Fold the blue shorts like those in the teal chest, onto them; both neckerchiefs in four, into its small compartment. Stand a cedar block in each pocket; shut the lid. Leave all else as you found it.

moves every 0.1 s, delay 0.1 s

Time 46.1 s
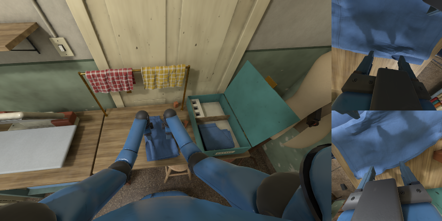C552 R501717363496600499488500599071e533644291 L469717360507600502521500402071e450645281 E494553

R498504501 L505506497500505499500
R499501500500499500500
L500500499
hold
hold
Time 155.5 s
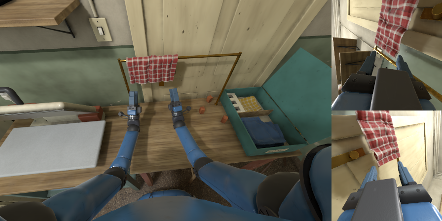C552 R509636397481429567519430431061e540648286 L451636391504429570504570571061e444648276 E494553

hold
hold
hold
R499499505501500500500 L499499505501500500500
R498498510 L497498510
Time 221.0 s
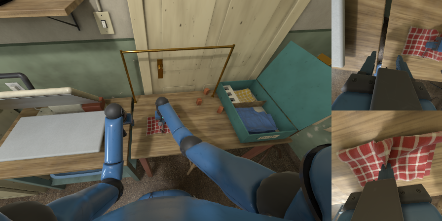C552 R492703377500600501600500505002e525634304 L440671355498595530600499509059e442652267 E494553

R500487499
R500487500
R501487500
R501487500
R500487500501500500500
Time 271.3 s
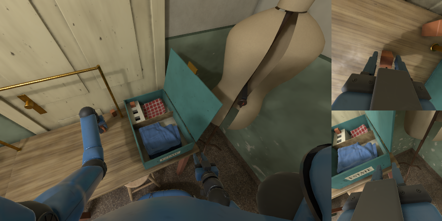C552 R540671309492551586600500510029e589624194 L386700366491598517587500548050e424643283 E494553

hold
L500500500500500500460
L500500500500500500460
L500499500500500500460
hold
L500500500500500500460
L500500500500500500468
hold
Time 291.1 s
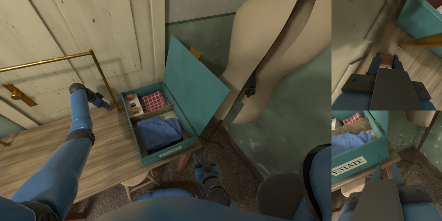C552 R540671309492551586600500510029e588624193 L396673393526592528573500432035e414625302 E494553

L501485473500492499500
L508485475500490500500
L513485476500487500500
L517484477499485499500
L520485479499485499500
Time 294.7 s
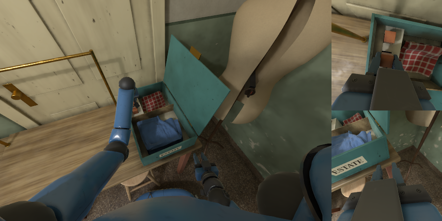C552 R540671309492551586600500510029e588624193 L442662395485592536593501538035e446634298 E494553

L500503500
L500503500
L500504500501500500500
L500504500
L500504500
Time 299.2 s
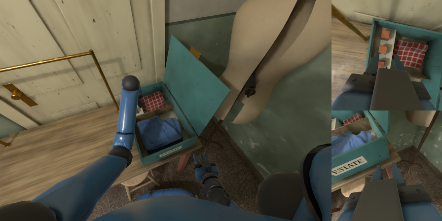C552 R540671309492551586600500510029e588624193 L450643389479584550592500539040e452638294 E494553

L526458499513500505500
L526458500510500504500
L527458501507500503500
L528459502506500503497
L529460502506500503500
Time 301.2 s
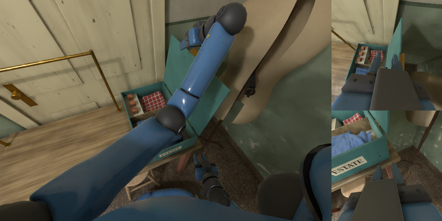C552 R540671309492551586600500510029e588624193 L524570391462563567591514539032e505580305 E494553

L528500502497501501500
L514501501
L503500501
L499500501500500500500
hold
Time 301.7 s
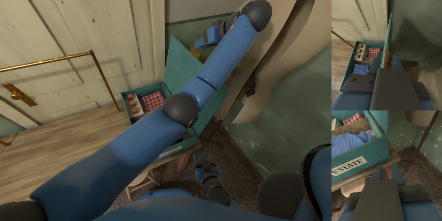C552 R540671309492551586600500510029e588624193 L534570392461565565591517538032e507570304 E494553

hold
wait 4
L500500500
hold
L500501501
L498503502
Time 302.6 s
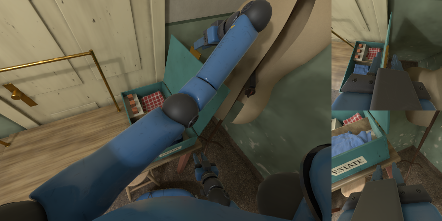C552 R540671309492551586600500510029e588624193 L534570392460565565591517538032e507570304 E494553

L497505502
L498505502
L499505502
L498505502
L498504502
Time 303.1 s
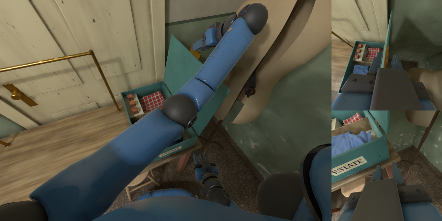C552 R540671309492551586600500510029e588624193 L533573393460565565591517538032e506573305 E494553

L498504502
L498505502
L498505502
L499504502
L499504502
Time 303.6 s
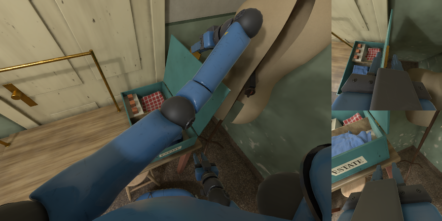C552 R540671309492551586600500510029e588624193 L532575394460565565591517538032e506574305 E494553

L498505502
L498505502
L498505502
L498504502
L499502501
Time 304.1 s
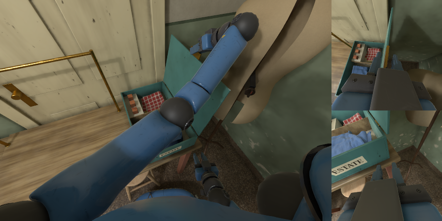C552 R540671309492551586600500510029e588624193 L531578395460565565591518538032e505576306 E494553

hold
L500500500
hold
L499500500500500500482
hold
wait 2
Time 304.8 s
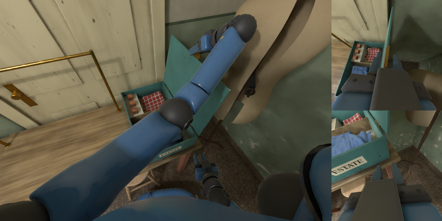C552 R540671309492551586600500510029e588624193 L531579396460565565591517538030e505577306 E494553

hold
hold
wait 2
L498499499501500499500
L494498497501500498500
L490498495501500497500
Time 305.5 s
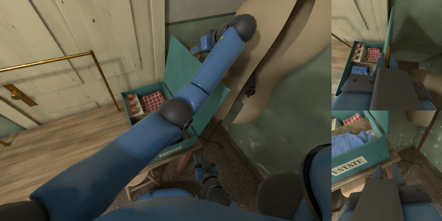C552 R540671309492551586600500510029e588624193 L530578395461565566591516538015e504579306 E494553

L487497494501500496500
L486498494502500495500
L485498494502500495500
L486498494502500496500
L486499495502499496500
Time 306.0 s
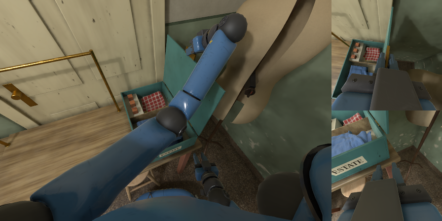C552 R540671309492551586600500510029e588624193 L523577392467566568592507538015e501589306 E494553

L486500495502499496500
L486499494502500496500
L486499494501500495500
L486500494501500495500
L486500494502500496500
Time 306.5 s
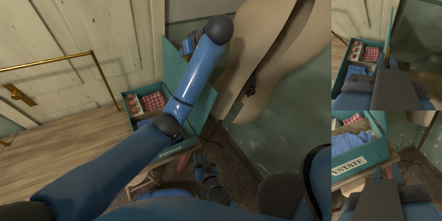C552 R540671309492551586600500510029e588624193 L516577389473566570592498538014e496597306 E494553

L486500494502500496500
L487500494502500495500
L487501495502500495500
L486501495502499496500
L486502494502499496500
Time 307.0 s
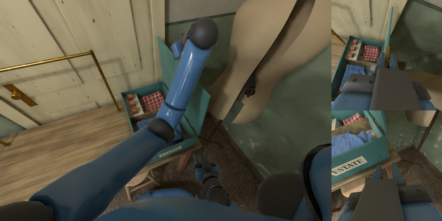C552 R540671309492551586600500510029e588624193 L508577386479565573592488538014e492604306 E494553

L486502494502500495500
L486502495501500495500
L487502495501500496500
L488503494502500496500
L490502495502500497500
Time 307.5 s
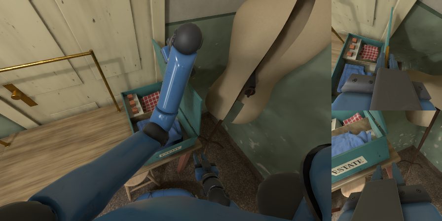C552 R540671309492551586600500510029e588624193 L501579383484565575590479537014e487610306 E494553

L492501497501500498500
L496501499
L499500500500500499500
hold
hold
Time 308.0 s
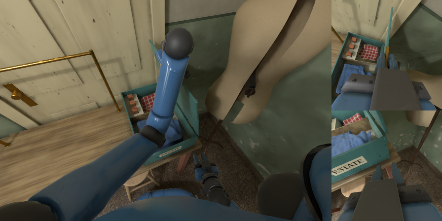C552 R540671309492551586600500510029e588624193 L498579382486564576590475537015e485612306 E494553

L496501498501500499500
L491503496502500497500
L486506494502499494500
L482507492502499493500
L480508492503500493500
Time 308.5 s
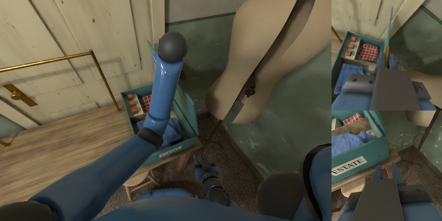C552 R540671309492551586600500510029e588624193 L493581380490563577588469537014e480617304 E494553

L480508492503500493500
L481508492503500493500
L482508492503500493500
L482509492503500493500
L482510492503500493500
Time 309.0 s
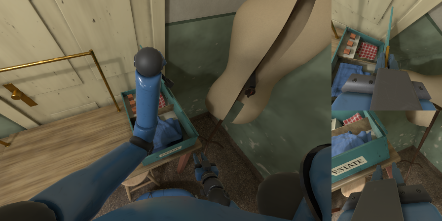C552 R540671309492551586600500510029e588624193 L483586375498559581583455534015e470626301 E494553

L482511492503500493500
L482511493503500493500
L483512493502499493500
L483512493502499493500
L484513493503500493500
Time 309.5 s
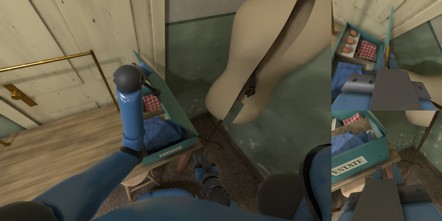C552 R540671309492551586600500510029e588624193 L473592371506554584575443532015e460636294 E494553

L484513493503500493500
L484514493503500493500
L484514494503500493500
L485515494503500493500
L486515494503500493500
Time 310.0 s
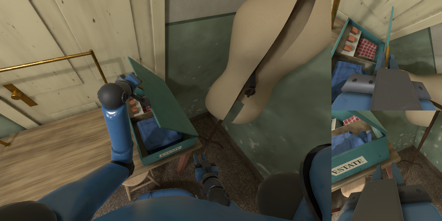C552 R540671309492551586600500510029e588624193 L464600368513548587567431528015e450645282 E494553

L486516494503500493500
L486516494503500493500
L487516494503500493500
L487516494503500493500
L487517494503500494500
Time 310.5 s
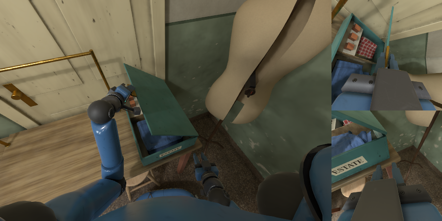C552 R540671309492551586600500510029e588624193 L456609364519541589557421524015e443652266 E494553

L488518495503500494500
L489519495503500493500
L489519495503500493500
L490518495503500493500
L490518496503499493500
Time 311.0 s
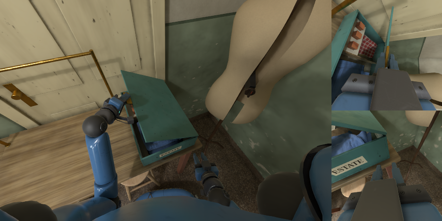C552 R540671309492551586600500510029e588624193 L450619361524533591546413519015e442655249 E494553

L492515497502499495500
L495511497502500496500
hold
hold
L501499500
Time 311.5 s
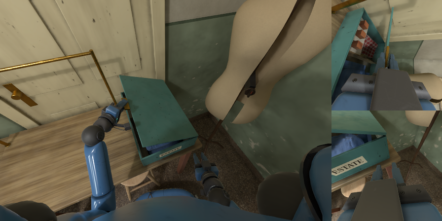C552 R540671309492551586600500510029e588624193 L447625360526528593539409516015e442655242 E494553

hold
L500500500
L499503500500500499500
L498506499501500498500
L496510498501500496500
L494513498502500495500
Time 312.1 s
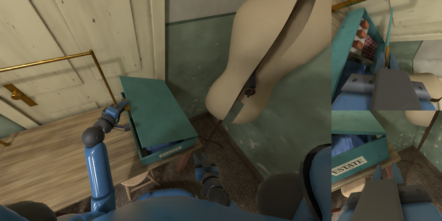C552 R540671309492551586600500510029e588624193 L446628360527526593536408515015e443655239 E494553

L494514498502500495500
L495514498502500495500
L495514498502500495500
L495515498502500495500
L495515498502500496500
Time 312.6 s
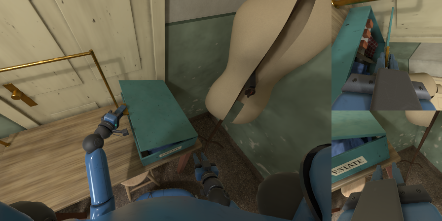C552 R540671309492551586600500510029e588624193 L443636359529519594527404512015e445655232 E494553

L496515498502500496500
L496515498502500495500
L496515498502500495500
L496515498502500495500
L497514498502500495500
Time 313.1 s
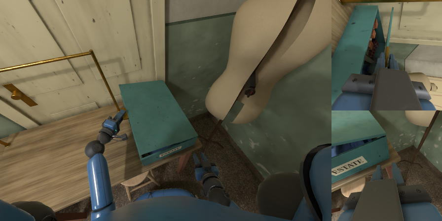C552 R540671309492551586600500510029e588624193 L440645358531513594518402508015e447655228 E494553

L497515498502500495500
L497515499502500495500
L498515499502500495500
L498515499502500495500
L498512499502500496500
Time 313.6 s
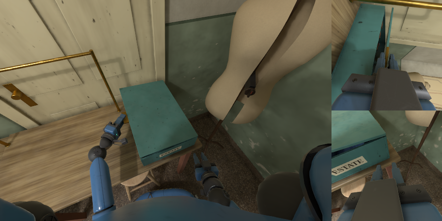C552 R540671309492551586600500510029e588624193 L439653357532506595508400504015e448654227 E494553

L499508499501500497500
hold
hold
hold
L500500500
hold
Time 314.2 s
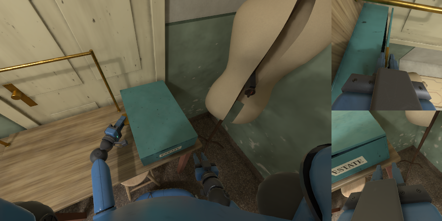C552 R540671309492551586600500510029e588624193 L439656357532504595506400503015e448654227 E494553

L500501500
L500502499501500499500
L500503499
L500503500501500499500
L500503500
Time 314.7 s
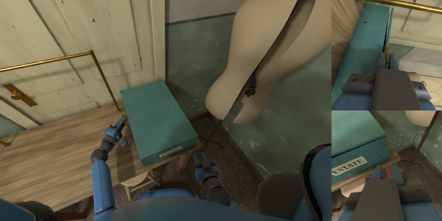C552 R540671309492551586600500510029e588624193 L439657357532503595504400501015e448654227 E494553

L500503500500500499500
L500503500500500498500
L500503499
L500503499501500499500
L500503500
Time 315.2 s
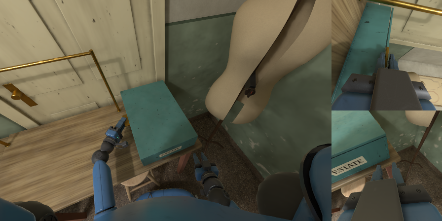C552 R540671309492551586600500510029e588624193 L438659357532501595502400501015e448654227 E494553

L500503500500500499500
L500503499500500499500
L500504499501500499500
L500505499
L500506499500500499500
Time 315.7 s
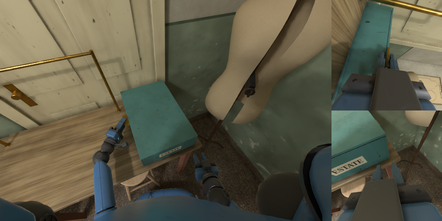C552 R540671309492551586600500510029e588624194 L438660357532499595500400499016e448654227 E494553

L500500500
hold
hold
hold
hold
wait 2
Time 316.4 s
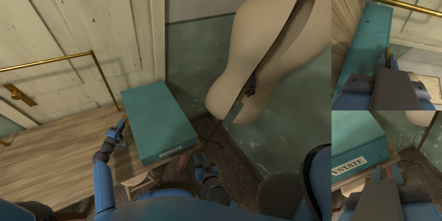C552 R540671309492551586600500510029e588624193 L438660357532499595500400499015e448654227 E494553

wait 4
L500501499499500500519
hold
hold
L500500500
hold
hold
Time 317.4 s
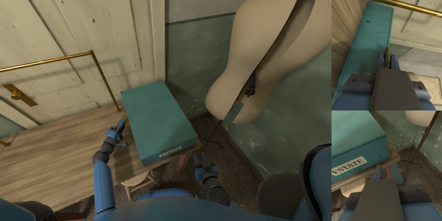C552 R540671309492551586600500510029e588624193 L438660357532500595499400500033e448654227 E494553

hold
hold
hold
L500500500
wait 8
B498501500
B489503500
B476506500
B463510500
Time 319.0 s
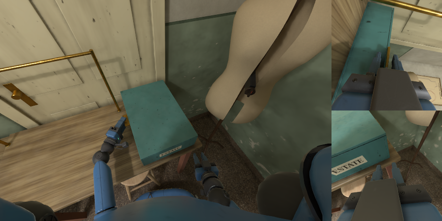C553 R540671308492551585600500510029e588624190 L438661356532500595500400501034e447654223 E494553

B453513500
B445515500
B442515500
B442516500
B445515500
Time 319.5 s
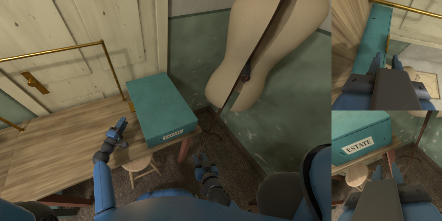C552 R540671309492551586600500510029e588624191 L438660357532500595499400500034e447654224 E494553

B450513500
B458511500
B468509500
B480505500
hold
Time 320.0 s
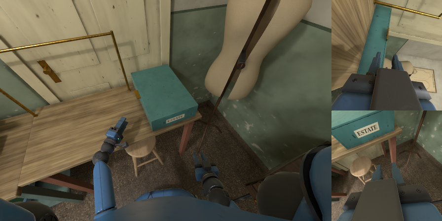C552 R540670309492550586600499510029e588624194 L438660358532499595499400500034e448654228 E494553

hold
hold
hold
hold
hold
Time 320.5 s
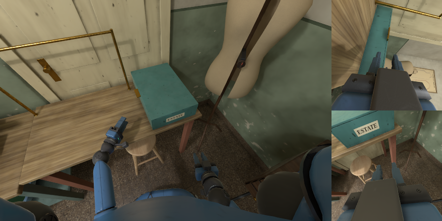C552 R540671308492551586600500510029e588624192 L438660357532500595500400500034e448654226 E494553

hold
hold
hold
hold
hold
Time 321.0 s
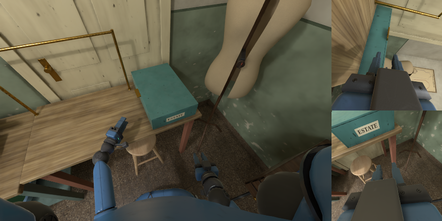C552 R540671308492551586600500510029e588624193 L438660357532500595500400500034e448654226 E494553

hold
hold
hold
hold
hold
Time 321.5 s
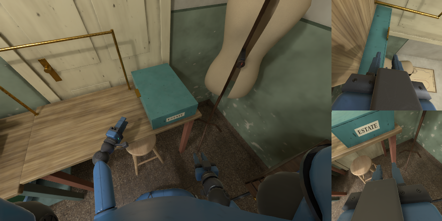C552 R540671309492551586600500510029e588624193 L438660357532500595500400500034e448654227 E494553

hold
hold
hold
hold
hold
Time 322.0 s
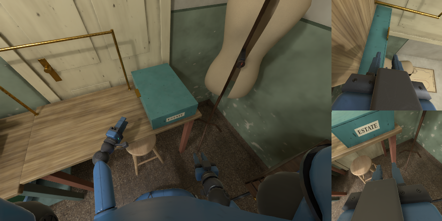C552 R540671309492551586600500510029e588624193 L438660357532500595500400500034e448654227 E494553

hold
hold
hold
hold
hold
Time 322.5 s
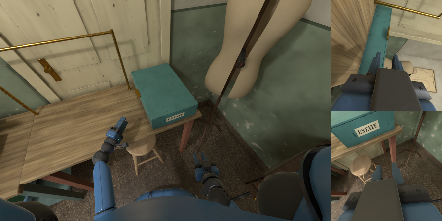C552 R540671309492551586600500510029e588624193 L438660357532500595500400500034e448654227 E494553

done
